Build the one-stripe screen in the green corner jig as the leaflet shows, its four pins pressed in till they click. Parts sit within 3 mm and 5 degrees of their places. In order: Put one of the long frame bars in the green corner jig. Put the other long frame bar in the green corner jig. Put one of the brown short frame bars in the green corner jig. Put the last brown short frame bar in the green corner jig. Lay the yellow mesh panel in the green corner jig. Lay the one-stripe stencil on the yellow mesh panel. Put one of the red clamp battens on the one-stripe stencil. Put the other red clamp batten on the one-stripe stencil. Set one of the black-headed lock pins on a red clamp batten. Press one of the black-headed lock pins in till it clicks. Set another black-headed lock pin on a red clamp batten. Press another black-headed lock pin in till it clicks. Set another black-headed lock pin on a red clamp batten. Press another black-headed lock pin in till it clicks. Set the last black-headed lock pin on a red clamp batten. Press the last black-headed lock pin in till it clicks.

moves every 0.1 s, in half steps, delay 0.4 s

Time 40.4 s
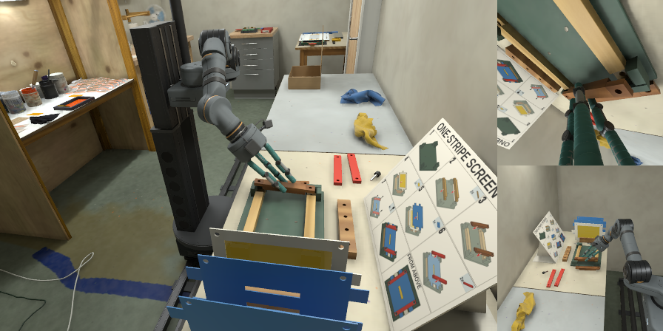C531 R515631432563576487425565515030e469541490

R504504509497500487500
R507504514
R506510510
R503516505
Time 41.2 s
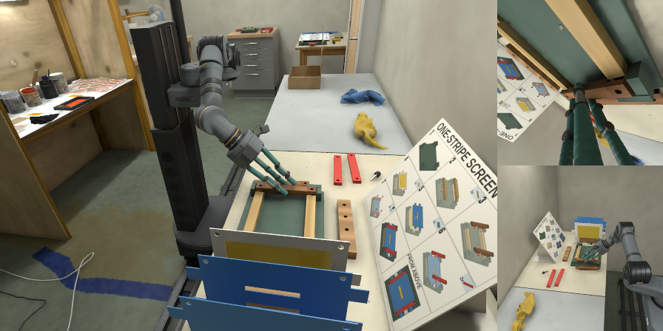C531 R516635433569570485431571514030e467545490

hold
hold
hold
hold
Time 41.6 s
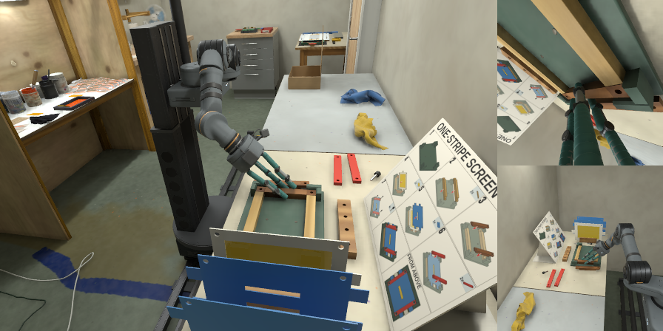C531 R516637433569570485431571515030e466547489

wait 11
R500502502500500500510
hold
hold
hold
R500494500
R498484500
R495468505
R493452515
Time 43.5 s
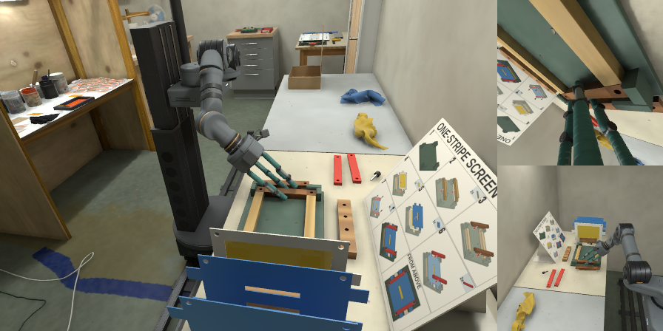C531 R516637433570570485431571515040e466547489

R492446533500498500505
R495460558
R499478586502496500500
R504494610502494500500
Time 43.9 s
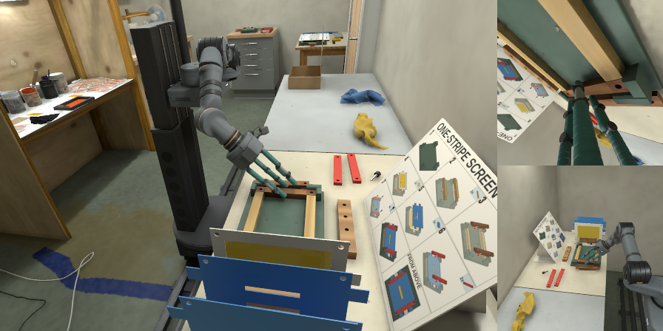C531 R515632434569570485431571514040e466542492

R505504622
R504508626502494500500
R504508628502494500500
R504510626502494500500
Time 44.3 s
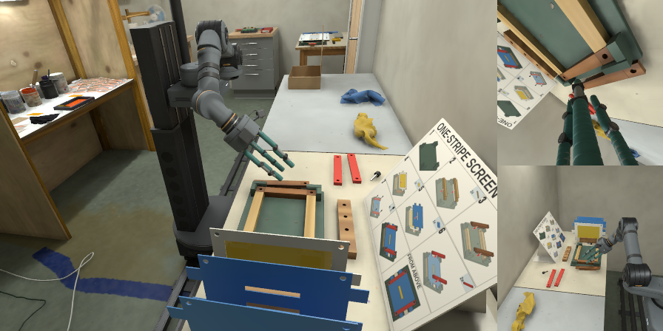C531 R514624448570570486431571513045e467531504

R504508620502494500500
R505506606502494500500
R503506585
R502506556502496500500
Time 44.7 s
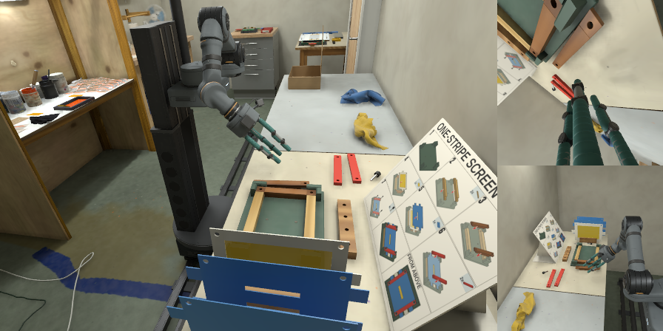C531 R515626476570570488431571511045e467524519

R501504531
R501502513
hold
hold
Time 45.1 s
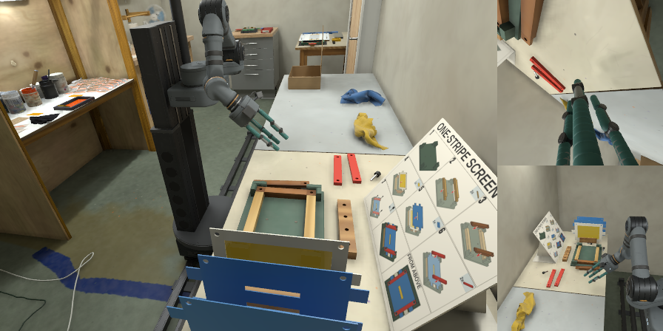C531 R516627497570571490430571510045e466521529

hold
B500497500
B500487500
B500473500
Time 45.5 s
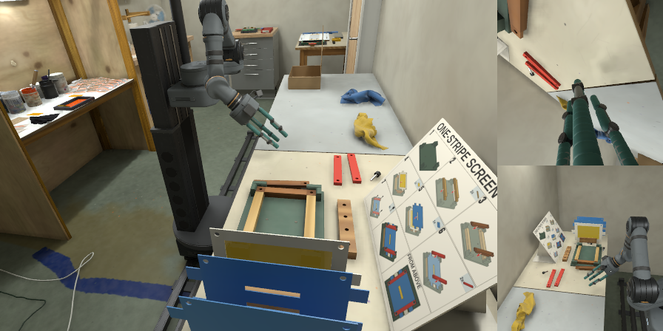C531 R516627499570571491430571510045e466521529

B500459500
B500449499
B501443499
B501442499
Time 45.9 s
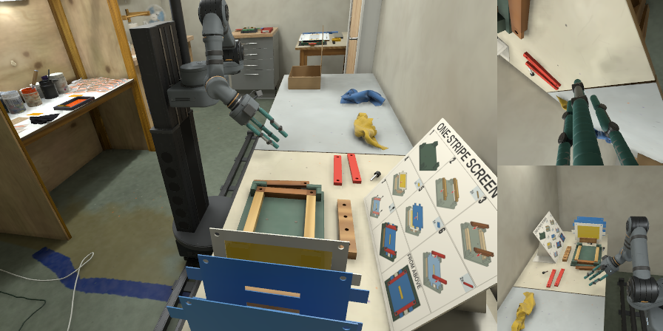C531 R515627495570571491430571509045e465521524

B500445499
B500452500
B500463500
B500477500
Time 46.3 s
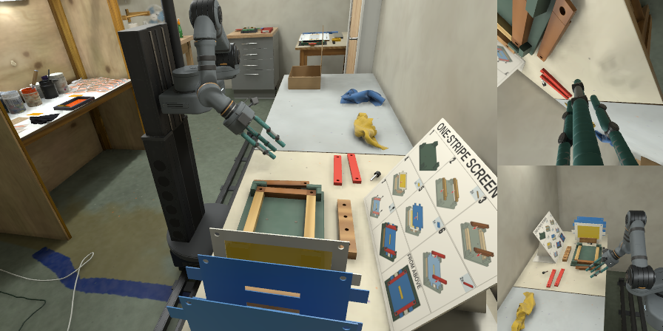C531 R509627470570571491430571510045e460521500

hold
hold
hold
hold
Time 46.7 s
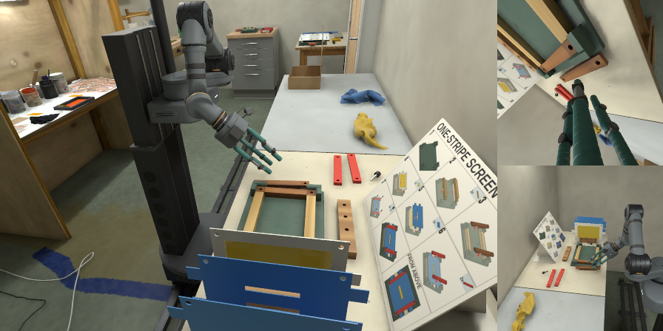C531 R505627454570571491430571510045e456521483

hold
hold
hold
R505506495
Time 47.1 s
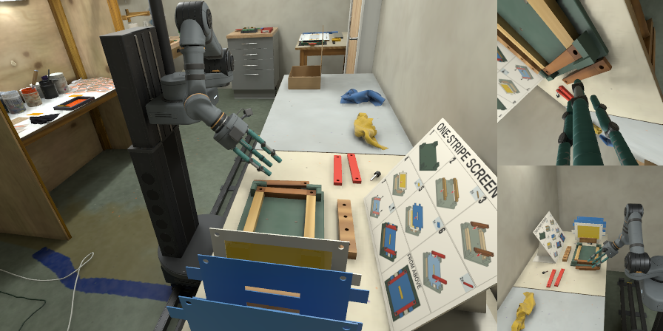C531 R506627454570571491430571510045e456521484

R513512489
R521522480
R524528477
R525530479
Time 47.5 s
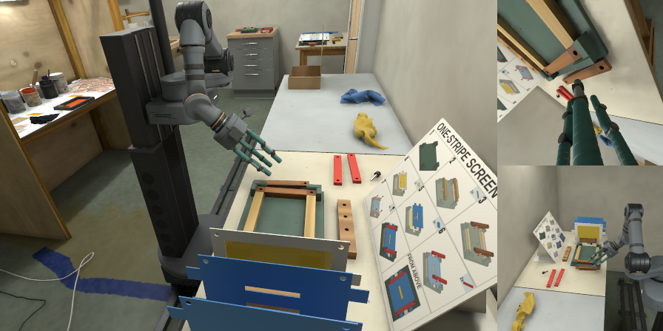C531 R506627454570571491430571510045e457521483

R523528487
R518522494
R511514498
R505506503
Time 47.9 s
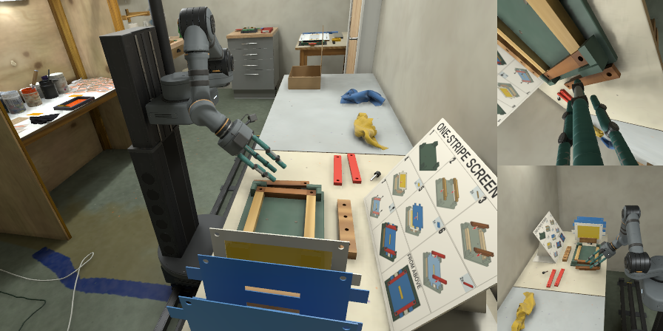C531 R510632449570571491430571510045e460527479

R502502511
R501500515
R502500517
R504500519
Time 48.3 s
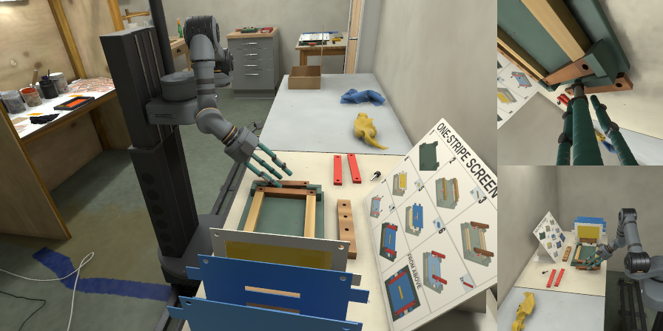C531 R514637448570571491430571510045e462530478

R502500517
R502500511
hold
hold
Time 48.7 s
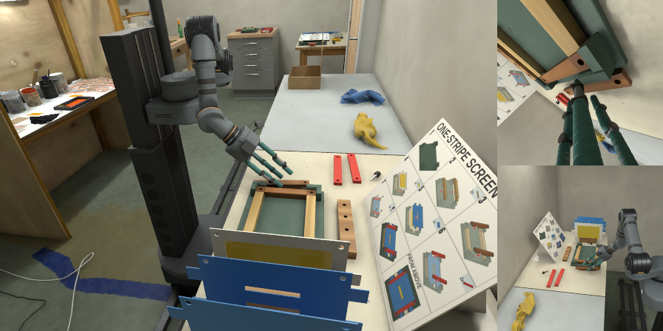C531 R514637452570571491430571510045e462529480

hold
R500504500500498500500
R498510498
R498512498500496500500
R498512498500496500475
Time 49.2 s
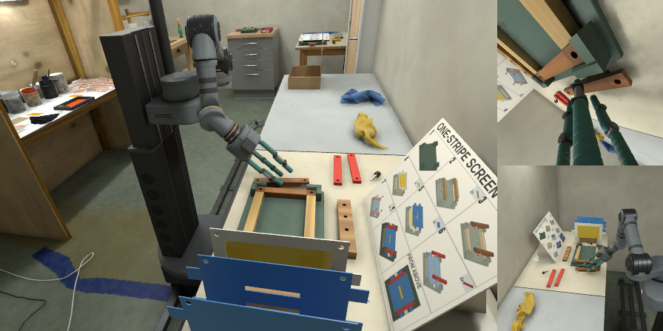C531 R514637453570571491430571510045e462529481

R500508498
R502504500
hold
hold
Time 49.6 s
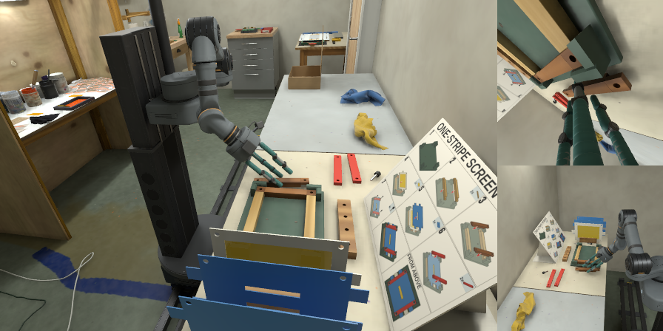C531 R514639453570571492430571508045e462531479

hold
hold
hold
hold
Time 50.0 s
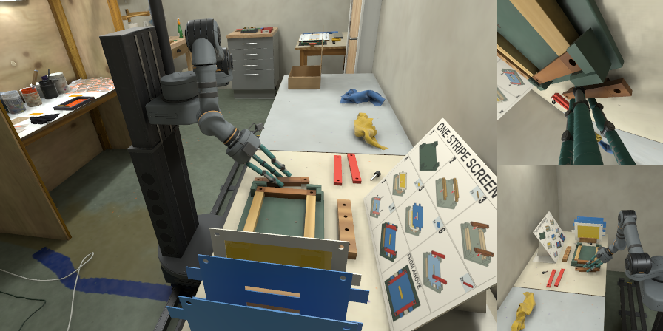C531 R514640453570571493430571508031e462532478

hold
hold
hold
hold
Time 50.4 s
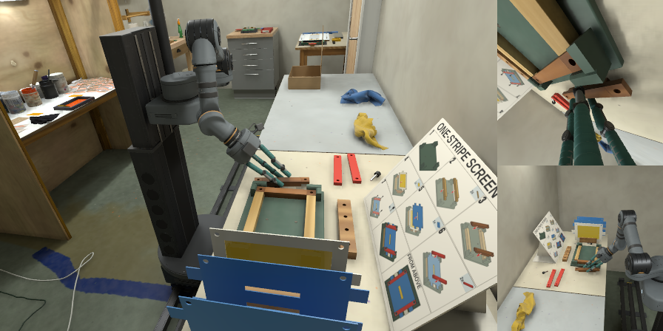C531 R514640453570571493430571508030e462532478

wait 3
R500488500
R500474500
R500452498502500502500
R499438494
R497442477
R494454455500502500500
R490474428
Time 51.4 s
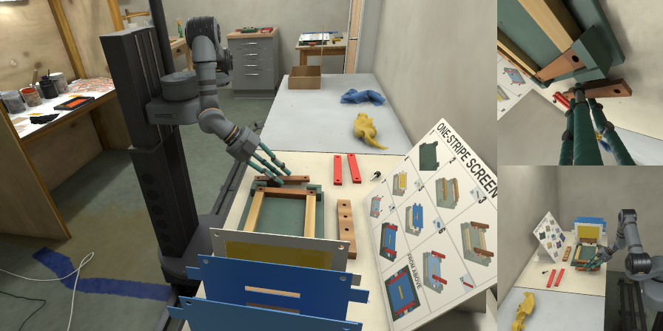C531 R514636453570571493429570508030e463527481

R485490411502504502500
R484500400502504502500
R484502398500504502500
R485502396498506502500
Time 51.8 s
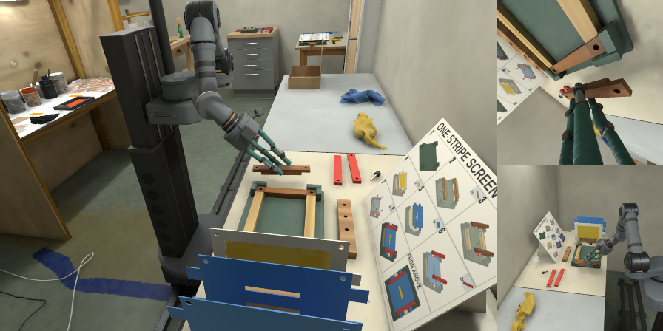C531 R513624444569572492428569509030e463520480

R484502398498506502500
R485502396497506503500
R485502396
R486502398500504502500
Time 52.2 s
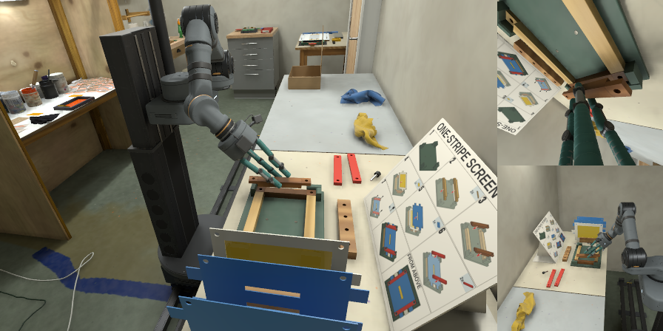C531 R510624424567574492427568511030e461525467

R484504398500506502500
R485506402499506504500
R487506413497506503500
R492506437
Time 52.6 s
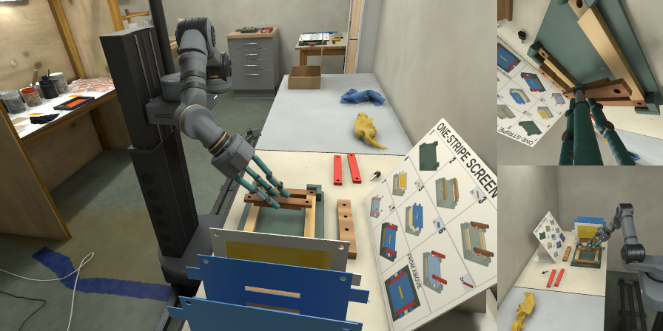C531 R507625399565575490426566514030e459532453

R496506462
R500504484498502500500
hold
hold
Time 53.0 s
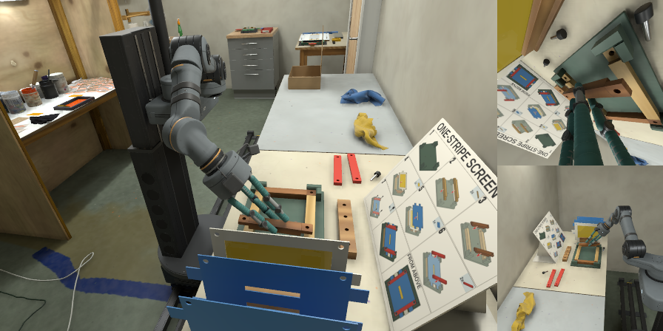C531 R504626381563577488425564516030e457540441

hold
hold
hold
hold
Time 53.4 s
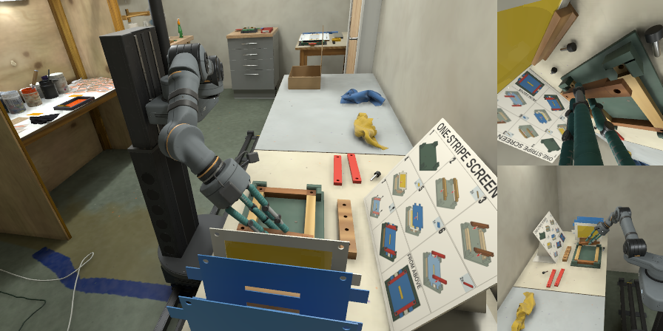C531 R504627378563577487425564516030e457541440

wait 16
R498510502
R498520502498502498500
R500522500
R502520500
R507512497
